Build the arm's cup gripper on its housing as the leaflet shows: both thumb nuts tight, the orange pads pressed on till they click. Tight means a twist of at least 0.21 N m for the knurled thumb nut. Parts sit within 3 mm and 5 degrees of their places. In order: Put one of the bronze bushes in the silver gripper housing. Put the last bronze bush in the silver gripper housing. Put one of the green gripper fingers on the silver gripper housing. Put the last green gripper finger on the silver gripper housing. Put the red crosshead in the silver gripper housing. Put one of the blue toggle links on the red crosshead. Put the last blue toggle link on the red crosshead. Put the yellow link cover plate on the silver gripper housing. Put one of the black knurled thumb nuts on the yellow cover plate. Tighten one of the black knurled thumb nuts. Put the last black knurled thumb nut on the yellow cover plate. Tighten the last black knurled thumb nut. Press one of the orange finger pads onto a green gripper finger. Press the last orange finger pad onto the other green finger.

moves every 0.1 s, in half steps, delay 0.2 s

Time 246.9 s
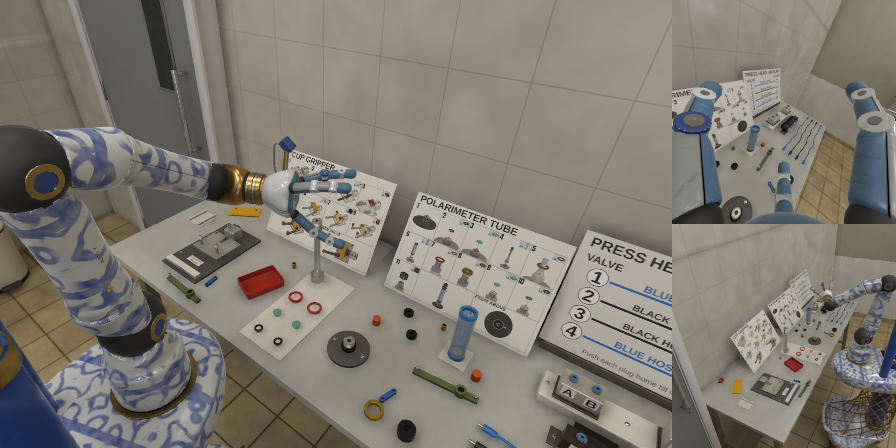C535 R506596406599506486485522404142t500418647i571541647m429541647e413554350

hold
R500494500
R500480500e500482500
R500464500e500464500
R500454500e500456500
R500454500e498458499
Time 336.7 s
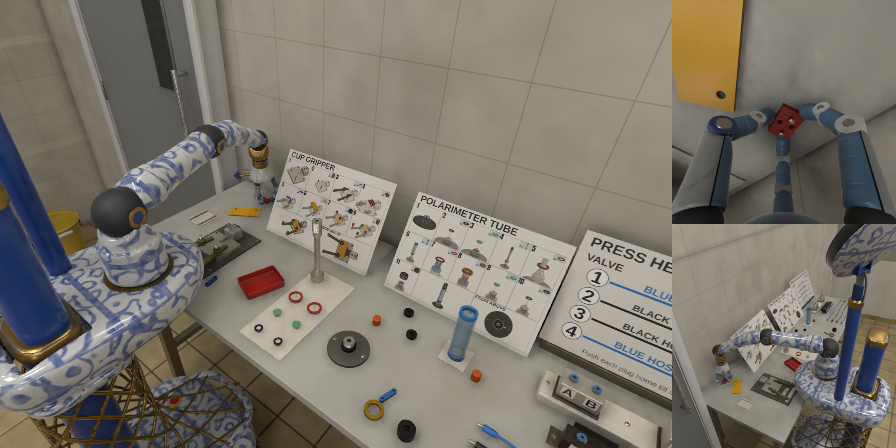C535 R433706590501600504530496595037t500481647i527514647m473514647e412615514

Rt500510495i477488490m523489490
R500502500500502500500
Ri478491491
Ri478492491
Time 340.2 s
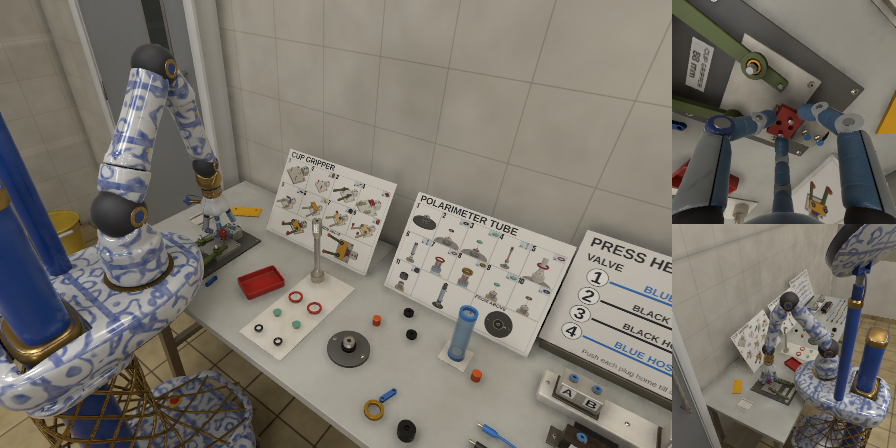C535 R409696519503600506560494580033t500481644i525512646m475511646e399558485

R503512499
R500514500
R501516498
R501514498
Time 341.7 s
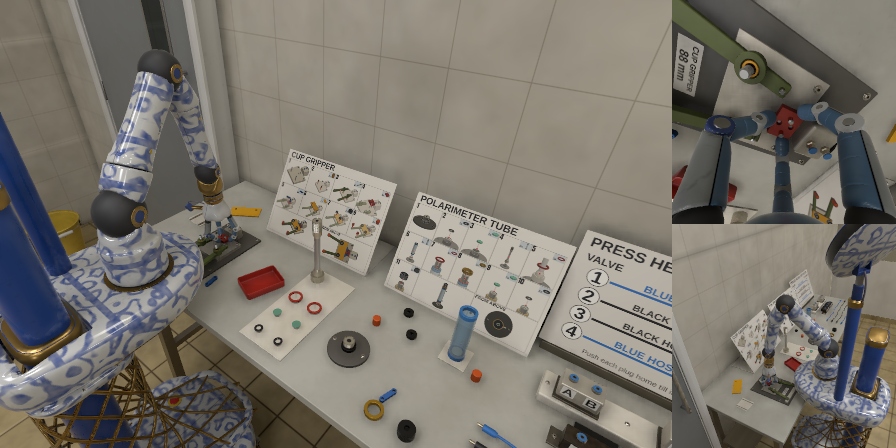C535 R409701518503600505560494580033t500481644i525512646m475512646e400562490

Rt500498500i501501500m499501500
Rt500498500i501501500m498501500
Rt500492501i504503500m496503500
Rt500488502i506506500m494505500
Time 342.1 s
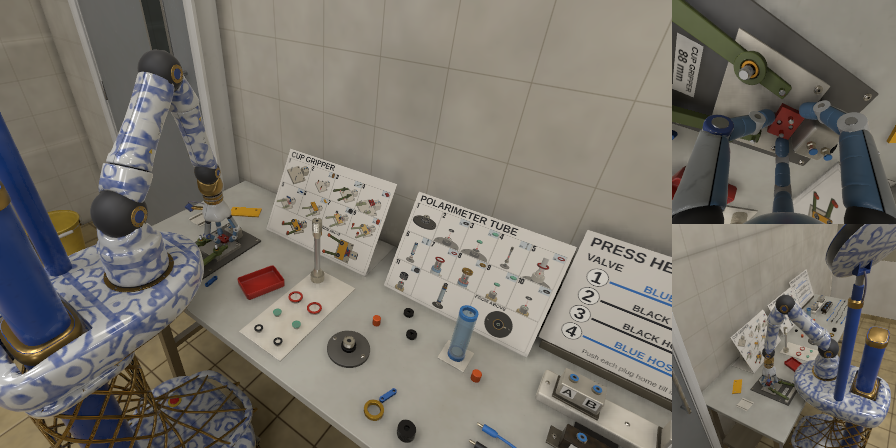C535 R409701518503600505560494580038t500479644i528513646m473513647e400562490

Rt500488502i504505500m496504500
Ri501503500m499503500
Rt500495501
R500496500t500495501
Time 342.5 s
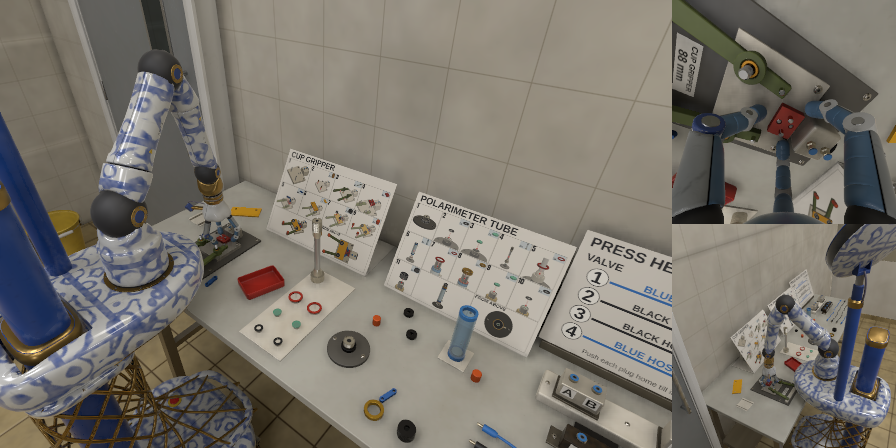C535 R409701518503600505560494580055t500467646i532518647m468517647e400562490

R501492498
R499480497t500498500
R499468497t500501500
R498458499t500501500
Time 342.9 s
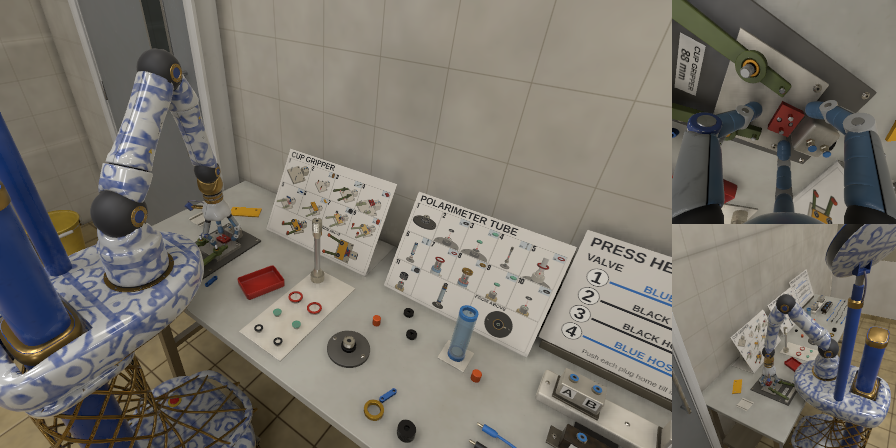C535 R409699518503600505560494580057t500463647i532518647m469518647e399560488

R500450500503496499500
R502436501505490498500
R504422501510482495500
R509408505516472491500
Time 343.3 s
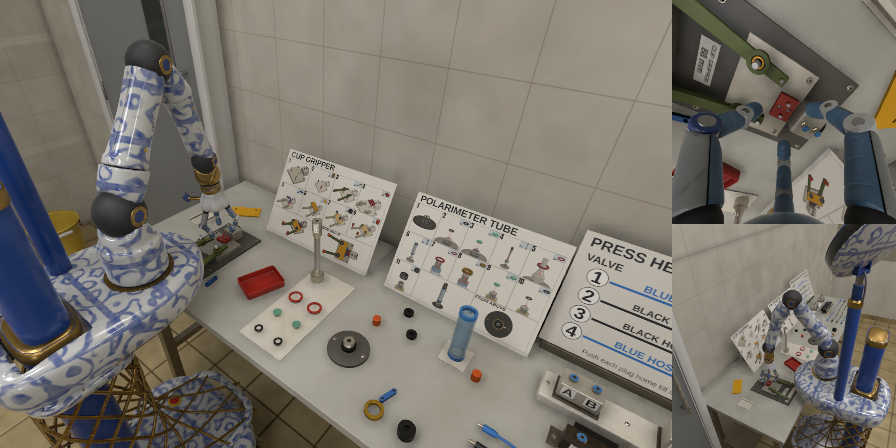C535 R409688518504600507557492582057t500464647i532518647m469518647e397553478

R509396505519462488500
R504390506519458488500
R498388506515456488500
R488388504511454487500
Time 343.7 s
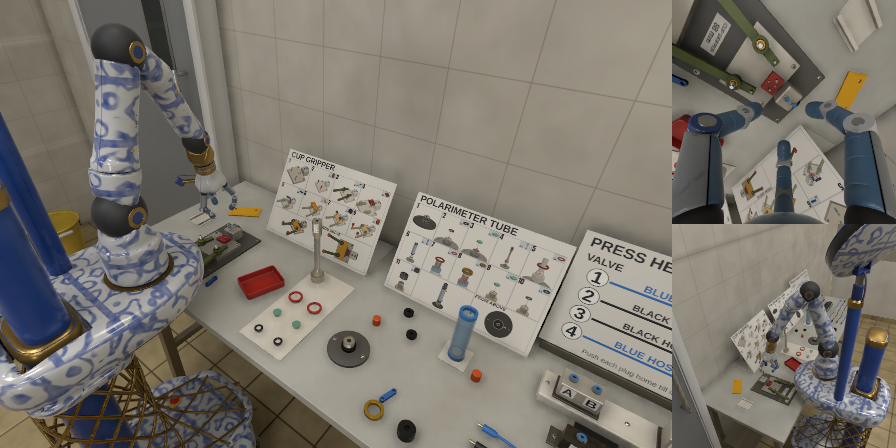C535 R411666519508597522533476591057t500464647i532518647m469518647e391543456

R480390503507454487500
R471402503504460489500
R470420502503468492500
R474446501503480497500
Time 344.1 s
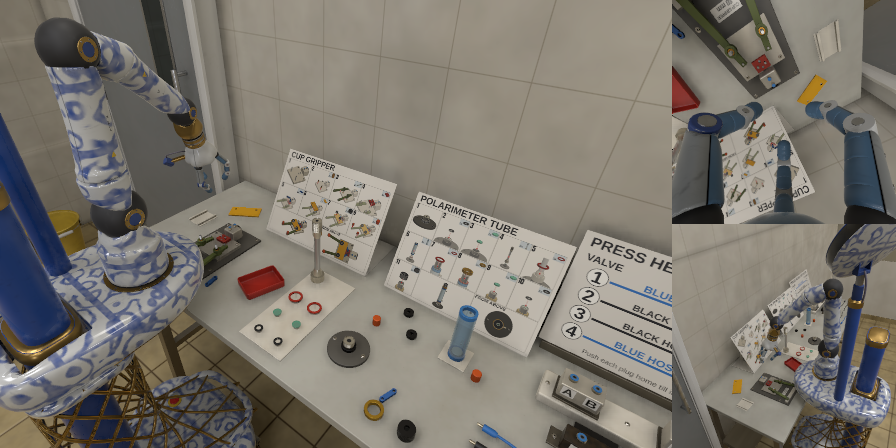C535 R407643520509595531500469595057t500464647i532518647m469518647e380540436

R480470502
R489488502500498500500
R497496501
hold
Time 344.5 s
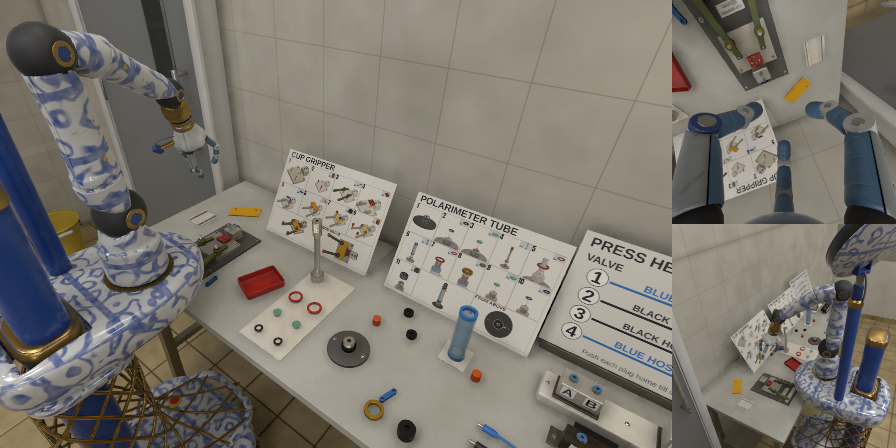C535 R403635520508594533491467594057t500464647i532518647m469518647e377540430

hold
hold
B498498500
B493492500
B488484500
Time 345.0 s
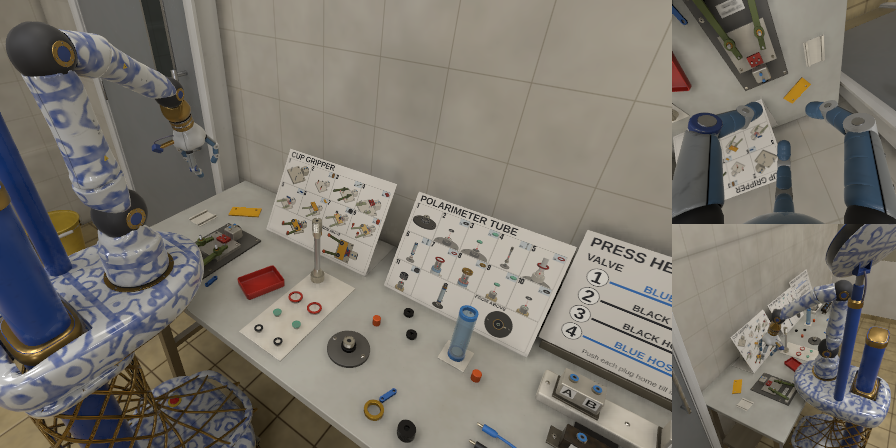C535 R402635520508594533491468594057t500464647i532518647m469518647e377540429

B483477500
B479472500
B475468500
B472465499
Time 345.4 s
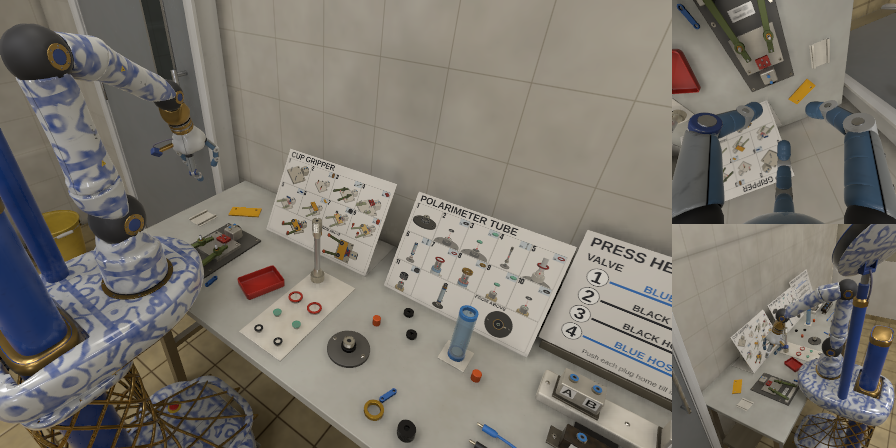C535 R405635511508594533491468594057t500464647i532518647m469518647e380540418

B471463499
B471463500
B473465500
B475468500
